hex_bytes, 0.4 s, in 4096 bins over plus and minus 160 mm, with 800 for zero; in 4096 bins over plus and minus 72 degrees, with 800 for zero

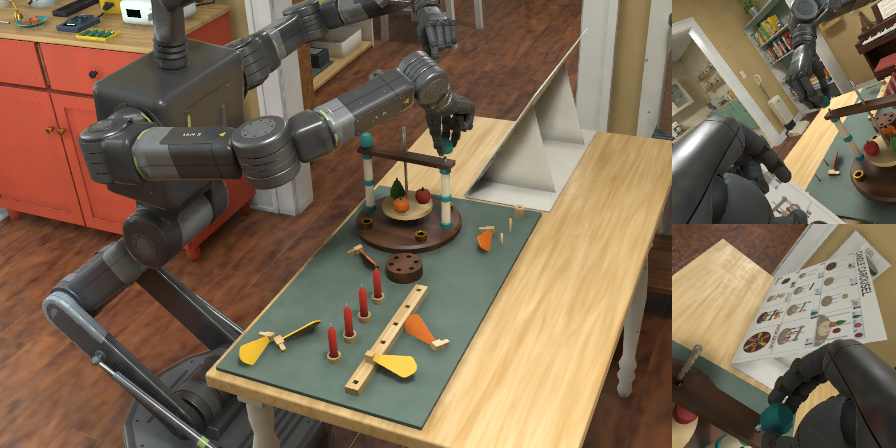R 153 738 1493, 4 100 7, 52 -8 85, 20, tips 15 29 124, 24 63 126, 6 63 124, -10 43 56, -22 41 51. L 161 695 1823, 2 85 -52, -19 51 84, 15, tips 15 -26 124, 16 -68 125, 6 -44 74, -10 -40 66, -21 -39 60. Base. Camera 955, -4 52 86, 100 8 0

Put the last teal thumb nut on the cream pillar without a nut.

7FF7FC89482983B806F3B800800800800800800800800800800800800800800800800800800800800800D97800800800800800800800800800800800800800800800800800800
